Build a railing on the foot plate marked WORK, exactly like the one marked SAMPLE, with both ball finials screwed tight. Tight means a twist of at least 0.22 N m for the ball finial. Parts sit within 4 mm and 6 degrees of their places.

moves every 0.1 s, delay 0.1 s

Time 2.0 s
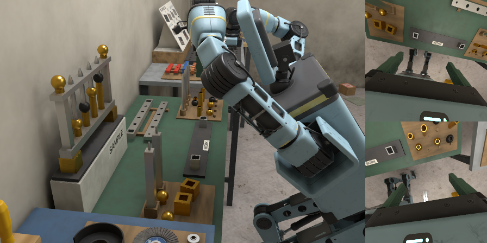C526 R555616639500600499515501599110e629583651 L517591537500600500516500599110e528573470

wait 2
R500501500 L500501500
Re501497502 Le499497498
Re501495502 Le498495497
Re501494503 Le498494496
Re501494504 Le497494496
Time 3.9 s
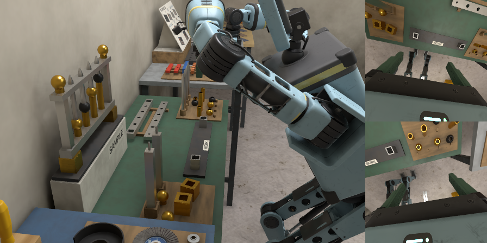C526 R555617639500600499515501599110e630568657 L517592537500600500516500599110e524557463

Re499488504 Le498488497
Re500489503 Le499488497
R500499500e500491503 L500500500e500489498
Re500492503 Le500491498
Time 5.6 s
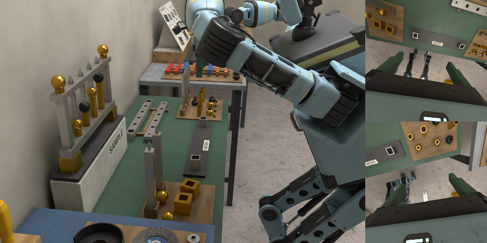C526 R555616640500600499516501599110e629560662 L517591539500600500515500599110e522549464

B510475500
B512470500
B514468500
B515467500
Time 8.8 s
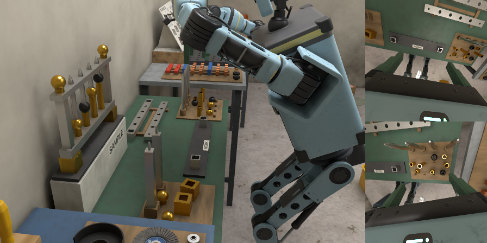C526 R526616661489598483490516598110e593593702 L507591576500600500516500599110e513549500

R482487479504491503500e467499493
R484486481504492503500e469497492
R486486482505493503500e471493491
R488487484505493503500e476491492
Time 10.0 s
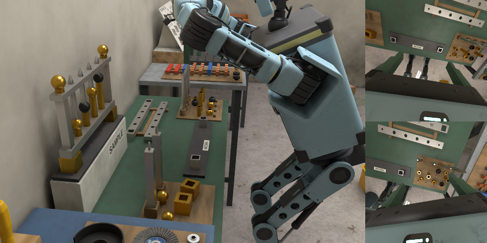C526 R513604646484598494468500595110e571587696 L507591576500600500516500599110e513549500

hold
hold
R495505498501497500500e498498499 L500505494500498500500
R489511495501494499492e496495498 L500511486500495500495
R480519491501490499500e492494496 L499518474500490500500
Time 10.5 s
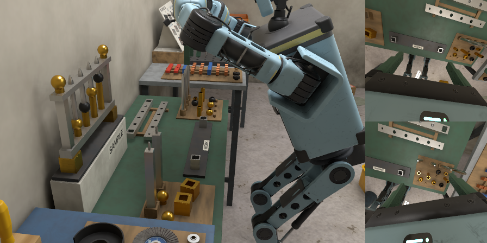C526 R511607645485599494464500593110e570586695 L507594573500600500512500599109e513549497

R472526489502487499486e483500491 L499525464500487500491
R468531487502484498500e476508487 L500529459500485500500
R467532486502483498494 L500530458500484500496
R467532487502483498500 L500530458500484500500
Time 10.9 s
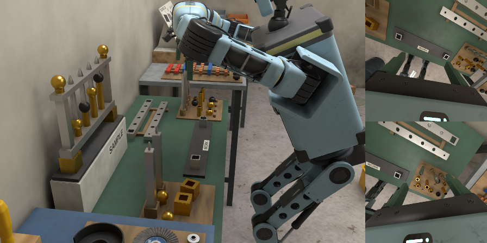C526 R498620640489599494444499583090e561588690 L507606556500600500490500599096e512555479

R467532487502483499494 L500529459500485499496
R466533487503484499500 L500530458500485499500e509513460
R466532487503484498494 L500530458500485500496
R466532486502483498500 L500529458500485500500
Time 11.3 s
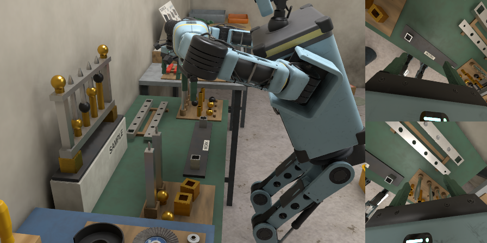C526 R483634634493600495425498566078e549593681 L507619538500600500467500594088e516561461

R466533486502483499494 L500530458499484500495
R467532487502483499500 L500530459499484500500
R467532487502483499494 L500530458500485500496e521517465
R466532487502483499500 L500529458500485500500
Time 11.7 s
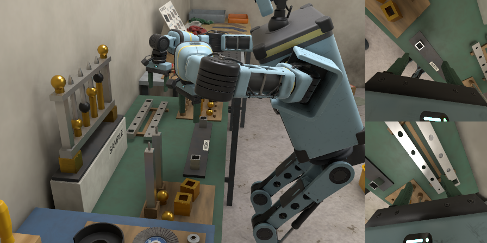C526 R467650627497600497409498541066e538598667 L506634517500600500443500582079e523569445

R467532487502484498494 L500529459500485500496
R469529488502485499500 L500528461500485500500
R472526489502486499500 L500526464500486500496
R477520491502489499500 L501526463499487500500
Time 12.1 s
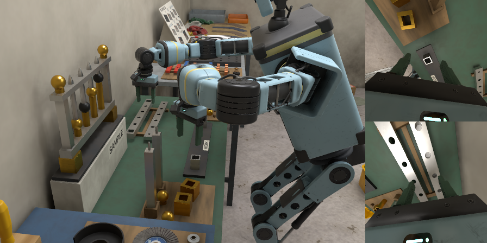C526 R455662623500600499402500522060e529601648 L506645502500600501428500569071e535578431

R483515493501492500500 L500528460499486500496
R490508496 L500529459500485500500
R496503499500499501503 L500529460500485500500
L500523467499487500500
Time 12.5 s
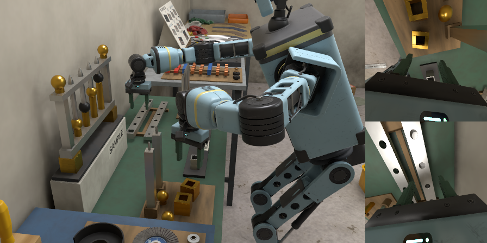C526 R451666621500600500401500514063e526602637 L506657485501600500414500552067e548585422

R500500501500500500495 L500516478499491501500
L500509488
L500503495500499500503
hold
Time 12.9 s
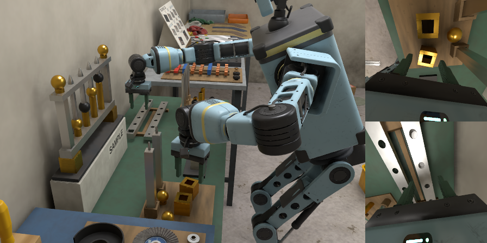C526 R451666621500600500401500514058e526602637 L506662478500600500410500544070e552587420

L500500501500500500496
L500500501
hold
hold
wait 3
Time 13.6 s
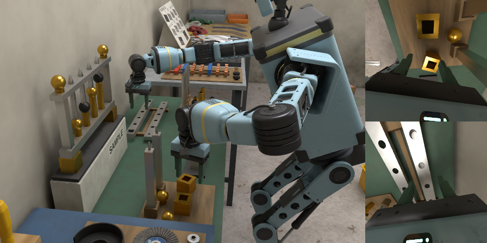C526 R451666621500600500401500514058e526602637 L506662478500600500410500544066e552587420

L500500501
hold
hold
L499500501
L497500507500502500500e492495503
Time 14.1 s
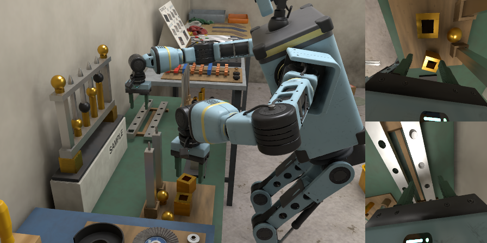C526 R451666621500600500401500514058e526602637 L506662479500600500410500544066e552587420

L495502513500504500500
R500500500 L494508516500504500500
L495516515501504500500
L497523508
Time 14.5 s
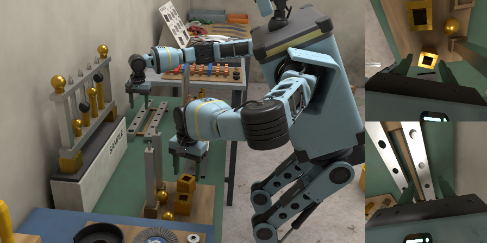C526 R451666621500600500401500514058e526602637 L504665485500600500413500550066e544586424

L499525502
L500522500
L500517500
L500509500
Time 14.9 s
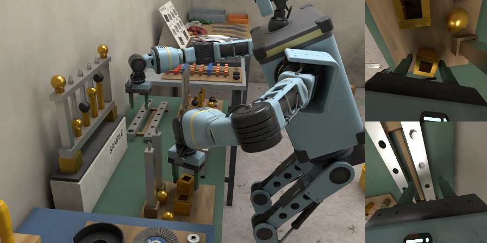C526 R451666621500600500401500514058e526602637 L504675485500600500413500550066e542589426

L500503500
hold
L500500500500500500460
L500500500500500500460
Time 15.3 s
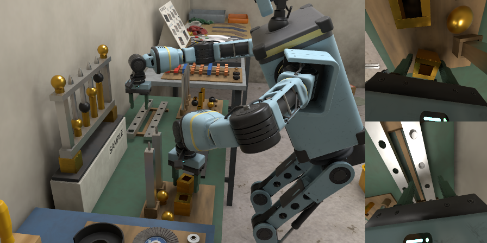C526 R451666621500600500401500514058e526602637 L504676486500600501413500550057e541589426

L500500500500500500460
L500500500500500500460
L500498500500500500490
L500492500500501500490
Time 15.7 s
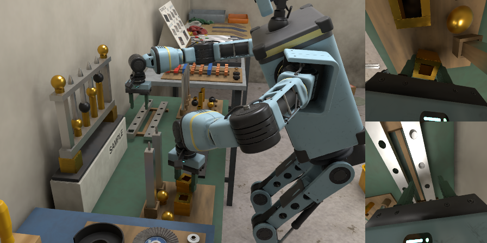C526 R451666621500600500401500514058e526602637 L504676486500600501413500550048e541589426

L500483500500501500490
L501472503500503500500e504488497
L501465508500506500500
L504470523499510500500
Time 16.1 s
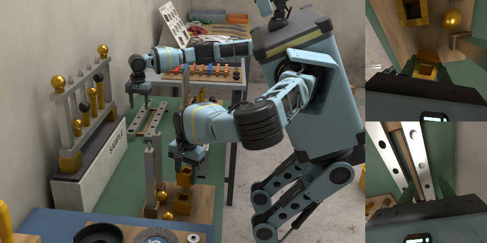C526 R451666621500600500401500514058e526602638 L504664487500600501416499555048e543585425

L507481539499513500500
L508491549500514500500
L508498552501515500500
L509500552501515500500e462495539
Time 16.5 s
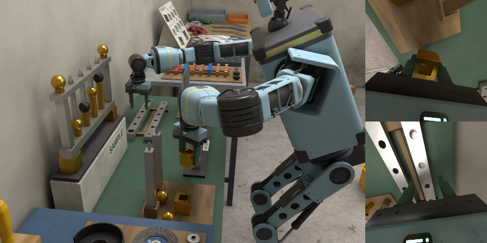C526 R451666621500600500401500514058e526602638 L507659507500600500430500571048e529583436

L509500552500514500500
L509499552500514500500
L509500552501514499500
L509500552501514500500e474500549
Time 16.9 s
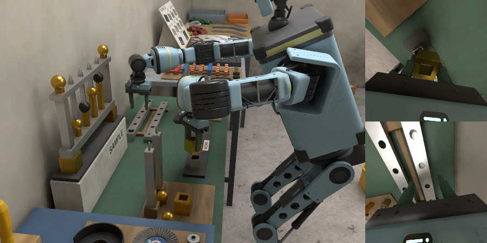C526 R451666621500600500401500514058e526602637 L511659529500600500447500585048e514582456

L509500552500514500500e477499551
L509499552500514500500e481500553
L509500552500514500500e485501552
L509500552501514500500e490502553
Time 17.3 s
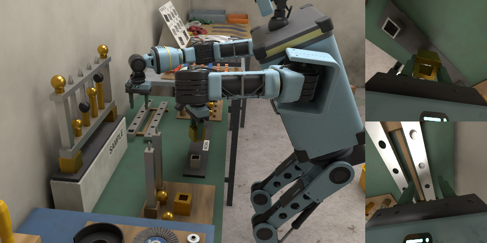C526 R451666621500600500401500514058e526602637 L516660552500600500466501594048e505582479

L509499552501514500500
L509499551500515500500
L509500552500515500500
L508500552501514500500
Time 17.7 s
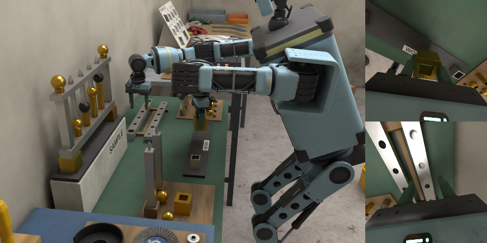C526 R451666621500600500401500514058e526602637 L520659575500600499488501599048e504584503

L509500551501514500500
L509499550501514501500
L508499548500513501500
L506500537500510500500
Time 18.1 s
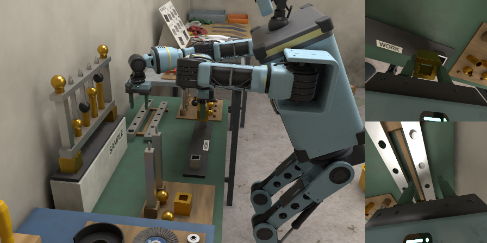C526 R451666621500600500401500514058e526602637 L524659599500600499511500599048e509587524

L504500523501506500500
L501500510
hold
L500500500500500500500
